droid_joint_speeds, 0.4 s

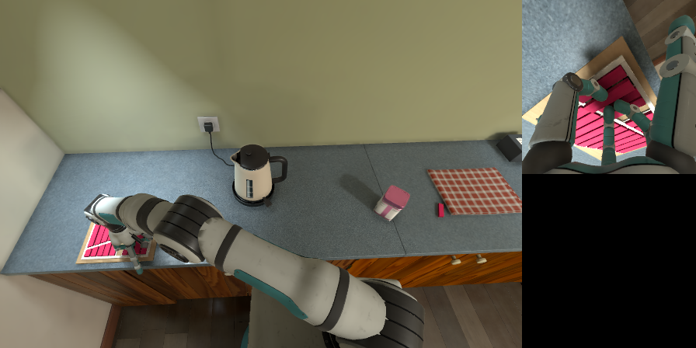R joints -68 76 50 0 54 -27, 319 658 25, 0 0 -100, -10 99 0, 17, tips 0 -17 133, 107 -35 134, 9 13 133, -10 13 132, -106 -35 134. Torso joints 868. Base. Camera 14 196 904, 59 3 -81, 6 -100 0

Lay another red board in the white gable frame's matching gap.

[0.00, 0.04, -0.02, 0.00, -0.01, 0.00, 0.89, 0.000, -0.006, 0.004, 0.000, 0.000, 0.000, 0.000, 0.005, 0.001, -0.001, 0.004, 0.002, 0.000, 0.000, 0.000, 0.000, 0.000, 0.000, 0.000]
